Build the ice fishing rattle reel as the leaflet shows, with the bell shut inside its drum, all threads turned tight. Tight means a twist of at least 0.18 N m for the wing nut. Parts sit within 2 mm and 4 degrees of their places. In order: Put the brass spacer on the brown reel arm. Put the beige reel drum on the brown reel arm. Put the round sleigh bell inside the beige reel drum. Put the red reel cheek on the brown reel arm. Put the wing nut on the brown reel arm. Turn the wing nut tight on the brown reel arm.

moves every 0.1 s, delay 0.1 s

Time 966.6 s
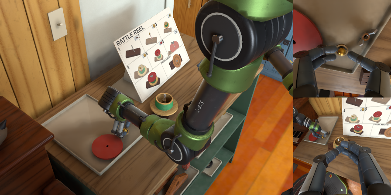C542 R553677491420557518531513594000t500497645i512505647m488505646e637657419 L478733459500600500545500589024t500521629i512480630m488480631e526655381

hold
Li500499501
hold
hold
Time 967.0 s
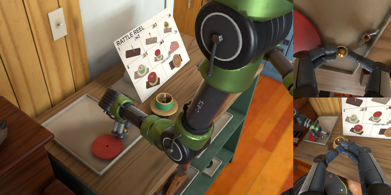C542 R553677491420557518531513594000t500497645i512505647m488505646e637657419 L478734459500600500545500589024t500521629i512480630m488480631e526655381

L501499499t500497500i500503500m500504499
Lt500495500i500505500m500505500
Li500505500m500505500
Lt500495500i500505500m500505500
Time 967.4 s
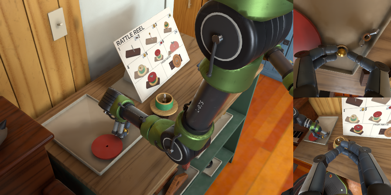C542 R553677491420557518531513594000t500497645i512505647m488505646e637657419 L478734459500600500545500589017t500518629i512483631m488483631e526655381

Lt500498500i500505500m500505500
L500499499t500501500i500505500m500505500
L500499499t500501500i500505500m500505500
Li500499500m500505500
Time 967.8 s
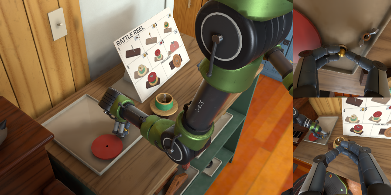C542 R553677491420557518531513594000t500497645i512505647m488505646e637657419 L478734459500600500545500589011t500517630i512488631m488488631e526655381

Lm500503500
Lt500497498i500502499m500501499
Lt500496498
hold
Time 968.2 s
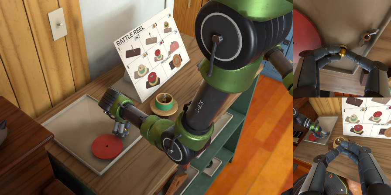C542 R553677491420557518531513594000t500497645i512505647m488505646e637657419 L478733459500600500545500589011t500517630i512488631m488491631e526655381

Lt500498499
hold
Li500503498
Lm500501499
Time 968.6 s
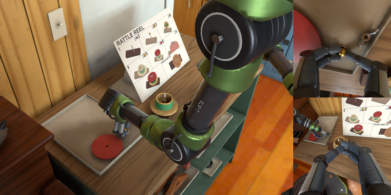C542 R553677491420557518531513594000t500497645i512505647m488505646e637657419 L478734459500600500545500589010t500516629i512488631m488490631e526655381

hold
hold
Lt500498499
hold
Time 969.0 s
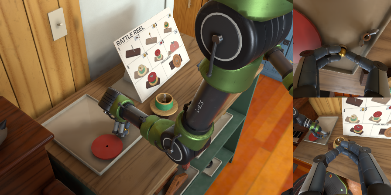C542 R553677491420557518531513594000t500497645i512505647m488505646e637657419 L478734459500600500545500589010t500516629i512488631m488491630e526655381

Li500504498
hold
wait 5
Li500504497
hold
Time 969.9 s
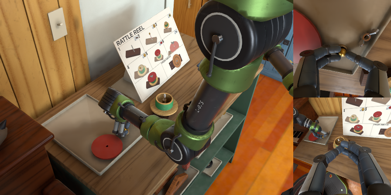C542 R553677491420557518531513594000t500497645i512505647m488505646e637657419 L478734459500600500545500589010t500516629i512489631m488491630e526655381

L500492499
L501482499
L508470504
L519461511500499500500
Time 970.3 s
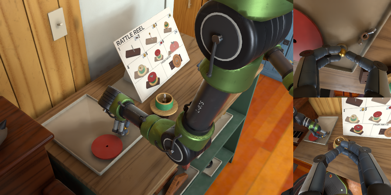C542 R553677491420557518531513594000t500497645i512505647m488505646e637657419 L478731459500600500545500589010t500516629i512488631m488491630e526655380

L533461520500497500500
L545466528500495500500
L555474533500493499500
L559478537500491499500
